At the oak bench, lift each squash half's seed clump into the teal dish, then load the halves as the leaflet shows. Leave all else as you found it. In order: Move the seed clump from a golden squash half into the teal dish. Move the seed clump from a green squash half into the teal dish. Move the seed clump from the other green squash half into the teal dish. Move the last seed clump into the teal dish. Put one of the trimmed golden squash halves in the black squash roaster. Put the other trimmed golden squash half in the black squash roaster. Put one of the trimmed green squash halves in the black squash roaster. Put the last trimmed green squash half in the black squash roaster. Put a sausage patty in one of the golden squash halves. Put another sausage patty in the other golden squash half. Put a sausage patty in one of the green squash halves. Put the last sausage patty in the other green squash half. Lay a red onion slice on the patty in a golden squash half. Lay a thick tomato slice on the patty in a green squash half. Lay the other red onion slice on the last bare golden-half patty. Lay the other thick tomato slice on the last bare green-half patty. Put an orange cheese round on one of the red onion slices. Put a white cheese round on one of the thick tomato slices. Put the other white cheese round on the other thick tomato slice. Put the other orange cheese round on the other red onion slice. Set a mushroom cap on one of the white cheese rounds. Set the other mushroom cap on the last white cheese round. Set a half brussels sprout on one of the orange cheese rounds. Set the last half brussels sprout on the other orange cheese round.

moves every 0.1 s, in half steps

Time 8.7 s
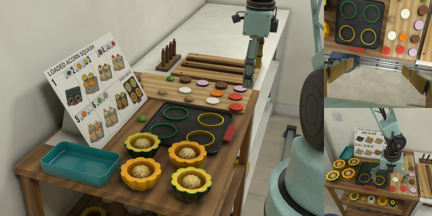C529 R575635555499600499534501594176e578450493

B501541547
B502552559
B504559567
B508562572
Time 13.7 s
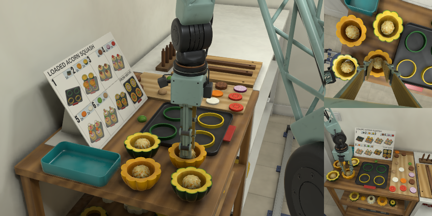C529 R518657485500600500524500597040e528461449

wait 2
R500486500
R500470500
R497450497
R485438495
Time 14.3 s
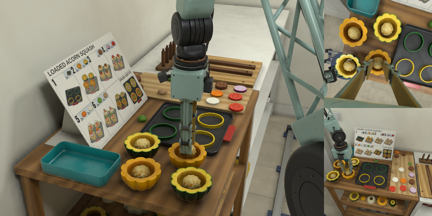C529 R518652485500600500524500597040e529457445

R454442486
R421454476
R400476469
R397486467498502500500
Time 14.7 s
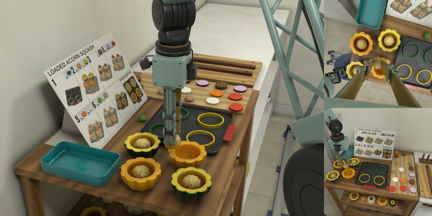C529 R504642480501600501524499597040e522450435

R396496471
R392500472
R391504476499502504500
R392504480
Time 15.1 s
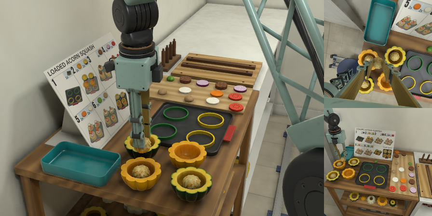C529 R482642475502600500526499597040e508451429

R390508486499502504500
R389508492
R389512502499502504500
R392514509
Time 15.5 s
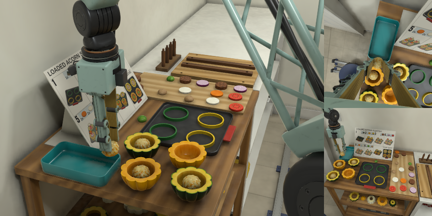C529 R460643473502600500527499596040e494456426

R392518517499502504500
R394520525
R398524537501502504500
R406530547501502504500
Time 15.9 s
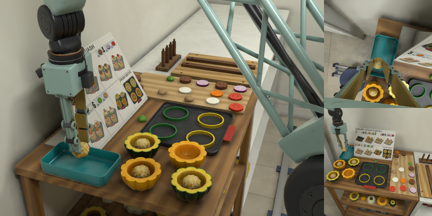C529 R439647477502600500528500596040e482465428

R415536551
R431542552
R454546543
R473548529
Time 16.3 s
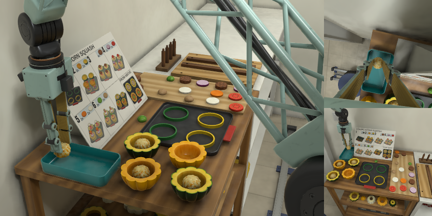C529 R424654487502600499529500596040e473477434

R488542516
R496532507
R502520502
R502512500
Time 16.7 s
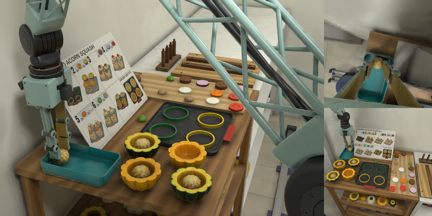C529 R423661489501600500529500596040e470482437

hold
R500502500
hold
hold
R500500500500500500509
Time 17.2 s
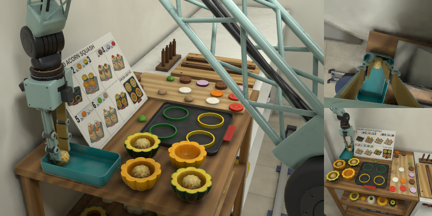C529 R423662489500600500529500596040e470482437

hold
hold
hold
hold
hold
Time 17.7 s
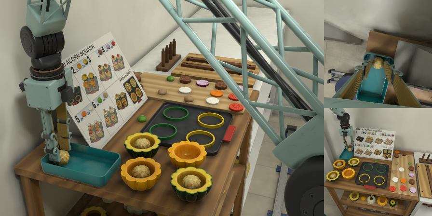C529 R423662489500600500529500596049e470482437

R500484500
R505466495500500500495
R526456477
R551462456
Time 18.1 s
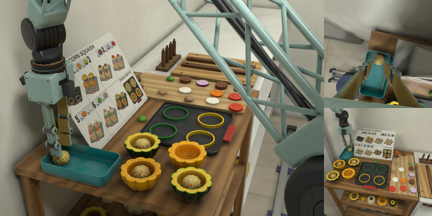C529 R426656486500600500529500596044e473478435

R577468450
R596470454
R609474473
R612478492
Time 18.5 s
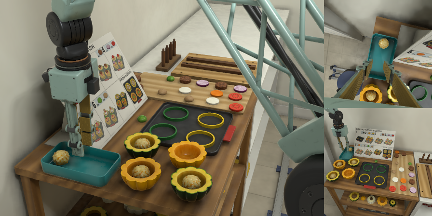C529 R445650478499600502529499596044e484465430

R613480515
R611484533
R608486551
R601492560
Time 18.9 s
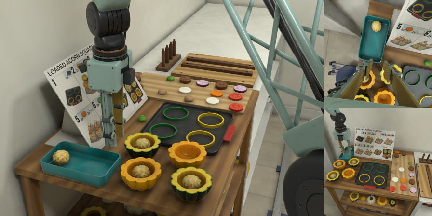C529 R468646486498600500529500596044e499460434

R592496564
R579502559
R561512547
R544520534
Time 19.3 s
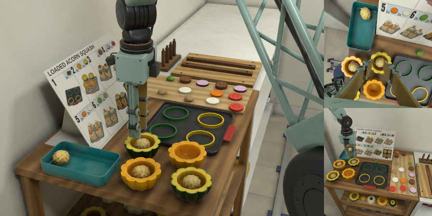C529 R483647496499600499529501596044e510461442

R522524519
R506522508
R500516500
R498510498
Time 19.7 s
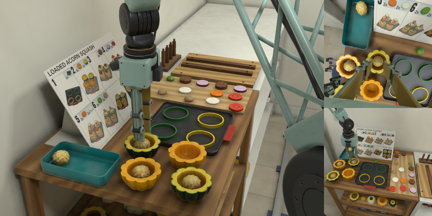C529 R484651498500600500529500596044e510464445

R500506500
hold
hold
hold
R500514500
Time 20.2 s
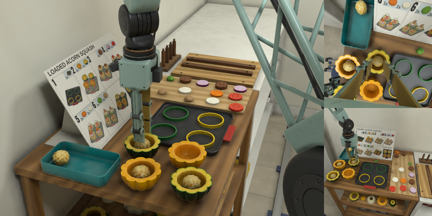C529 R484652498500600500529500596044e509464446

R500528500
R498530500
R498518500
R500508500
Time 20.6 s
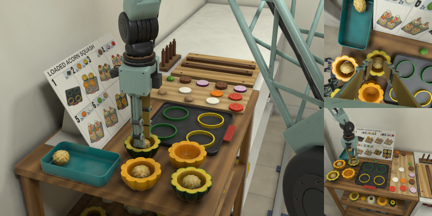C529 R484656498500600500529500596044e508467448

R500508500
hold
R500502500
hold
hold
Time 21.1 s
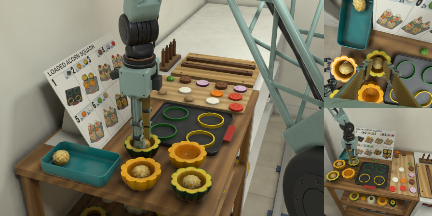C529 R484658498500600500529500596044e508468449

R500500500500500500495
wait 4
R500500500500500500497
hold
hold
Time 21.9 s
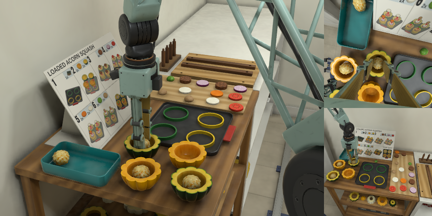C529 R484658498500600500529500596041e508468449

R500486500
R500470500
R496450499
R484440497
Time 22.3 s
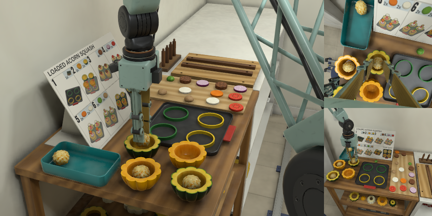C529 R484651498500600500529500596041e509464446

R454446488
R420460480
R401480474
R395490473
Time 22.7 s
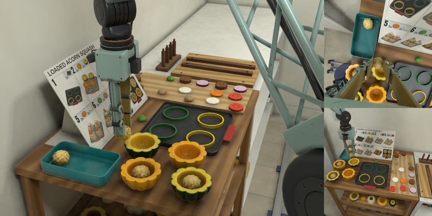C529 R468643493501600500529499596041e503460438

R395500473
R395506474
R397516473
R401524474
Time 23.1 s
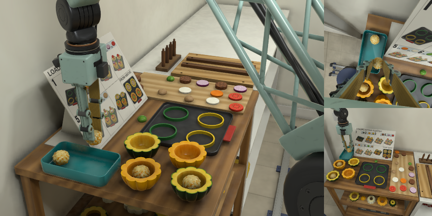C529 R446645488502600500529499596041e490464433

R415542477
R432556483
R459560491
R480556496
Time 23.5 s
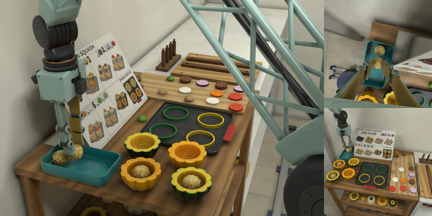C529 R434656485502600500529499596041e478473434

R496544499
R500532500
R502520500
R500512500
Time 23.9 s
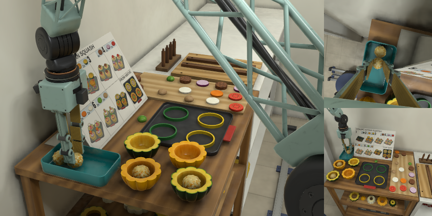C529 R434662485500600500529500596041e475478437

R500504500
hold
hold
hold
R500500500500500500508
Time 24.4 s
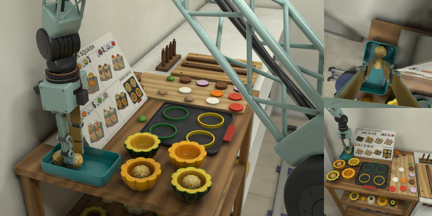C529 R434662485500600500529500596041e475478437

hold
hold
hold
hold
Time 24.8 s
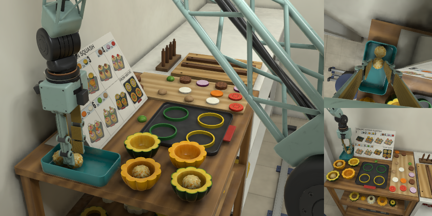C529 R434662485500600500529500596049e476478437

hold
R500482500
R505466497500500500495
R523452481
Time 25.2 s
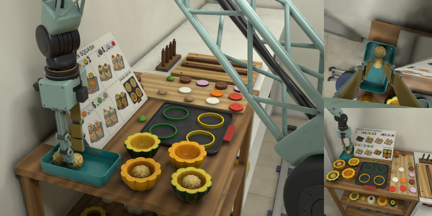C529 R434659484500600500529500596049e477475436

R545452465
R569458450
R589464442
R597476442
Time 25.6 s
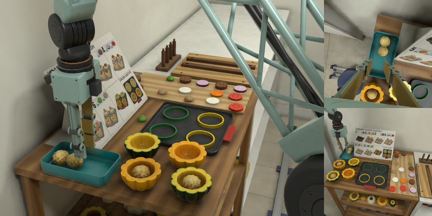C529 R447650475499600501529499596044e486463429

R601480445
R604484447
R607484450
R609486455
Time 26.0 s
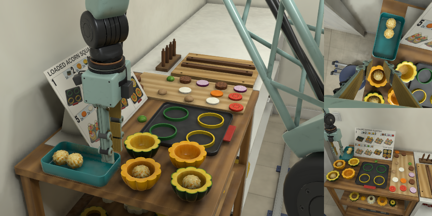C529 R468646464498600502529499596044e498453425

R610490459
R610492465
R612494468
R613496472
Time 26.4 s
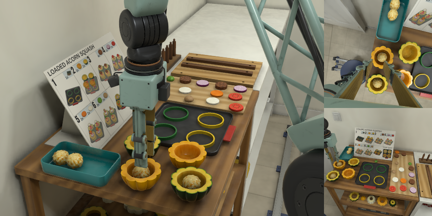C529 R491644457498600501529499596044e511447425

R614500476
R607506481
R595512486
R571524493
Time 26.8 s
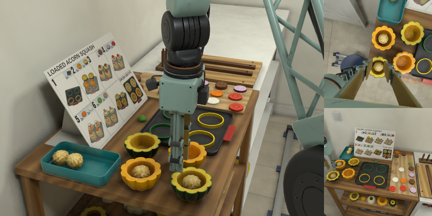C529 R513645453498600501529500596044e524445428

R546530498
R522530501
R508524502
R500516500
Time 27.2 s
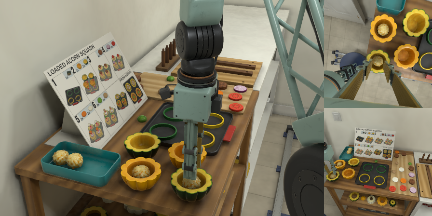C529 R519651452500600500529500596044e526449435

R498510500
hold
hold
hold
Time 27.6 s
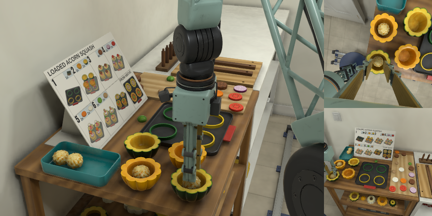C529 R519652452500600500529500596044e525450436

R500516500
R500530500
R500532500
R500518500
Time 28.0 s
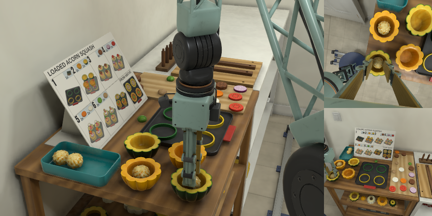C529 R519656452500600500529500596044e523454440

R500510500
R500506502
R502504500
hold
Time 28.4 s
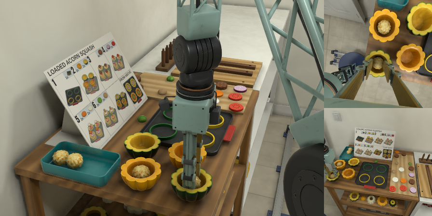C529 R519658452500600500529500596044e523456442

hold
hold
R500500500500500500494
hold
hold
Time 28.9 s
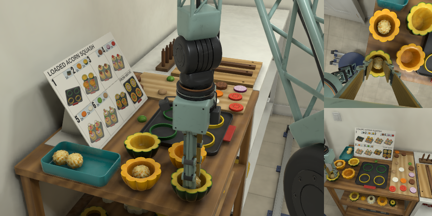C529 R519658452500600500529500596043e523456442

hold
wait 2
R500488500
R498472500
R496450501
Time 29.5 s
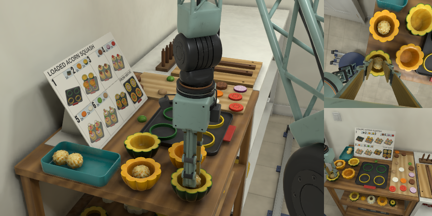C529 R519655452500600500529500596042e524453439

R485438505
R455444517
R424460530
R401480539
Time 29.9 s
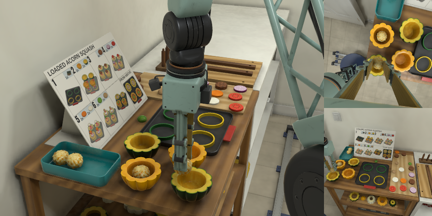C529 R511644455500600500529500596042e522446428

R397490540
R395500540
R395506540
R395508538
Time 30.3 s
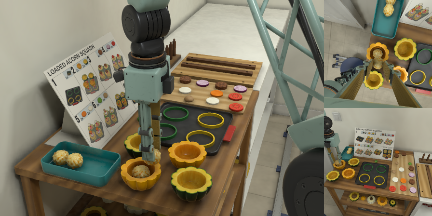C529 R490643463502600499529500596042e510449427

R395510540
R395514538
R395518538
R397522538
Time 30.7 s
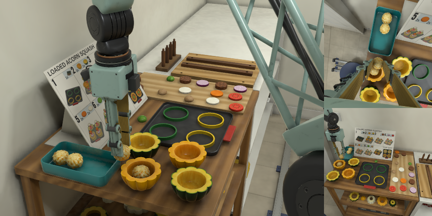C529 R468646471502600499529500596042e498456428

R399526539
R408536535
R421544532
R444550522
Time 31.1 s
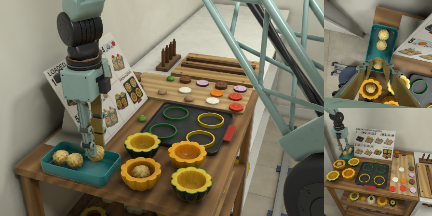C529 R450652478502600499529500596042e486466432

R466552513
R487544505
R496534501
R500520500
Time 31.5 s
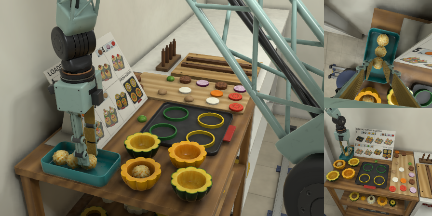C529 R445661480500600500529500596042e481473436

R500512500
hold
hold
R500500500
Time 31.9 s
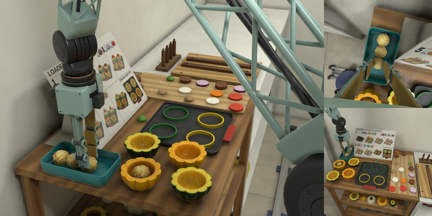C529 R445662480500600500529500596042e481474437

hold
R500500500500500500510
R500500500500500500507
hold
hold
